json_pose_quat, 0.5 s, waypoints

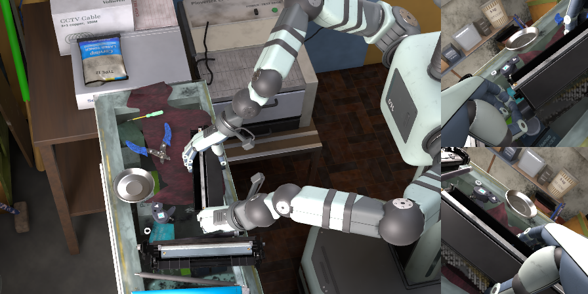R 611 9 34, 4 24 -97, 99 -16 0, 65, tips 13 -1 105, 18 76 106, 4 77 106, -10 77 102. L 620 157 21, -7 -32 -94, -98 19 1, 0, tips 15 -36 90, 16 -46 91, 6 -37 61, -8 -34 55. Camera 828 1009 1500, -15 -58 -80, -98 21 2
{"right": {"position": [0.611, 0.009, 0.034], "rotation": [0.080, -0.755, -0.645, -0.092], "gripper": 0.065, "thumb": [0.013, -0.001, 0.105], "index": [0.018, 0.076, 0.106], "middle": [0.004, 0.077, 0.106], "ring": [-0.010, 0.077, 0.102]}, "left": {"position": [0.620, 0.157, 0.021], "rotation": [0.131, 0.628, -0.760, 0.104], "gripper": 0.000, "thumb": [0.015, -0.036, 0.090], "index": [0.016, -0.046, 0.091], "middle": [0.006, -0.037, 0.061], "ring": [-0.008, -0.034, 0.055]}}

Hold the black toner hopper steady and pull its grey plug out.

{"right": {"position": [0.610, -0.005, 0.035], "rotation": [0.080, -0.756, -0.643, -0.093], "gripper": 0.050, "thumb": [0.014, 0.037, 0.103], "index": [0.017, 0.053, 0.104], "middle": [0.003, 0.065, 0.104], "ring": [-0.010, 0.071, 0.102]}, "left": {"position": [0.620, 0.161, 0.021], "rotation": [0.120, 0.630, -0.761, 0.095], "gripper": 0.015, "thumb": [0.014, -0.018, 0.091], "index": [0.014, -0.062, 0.092]}}
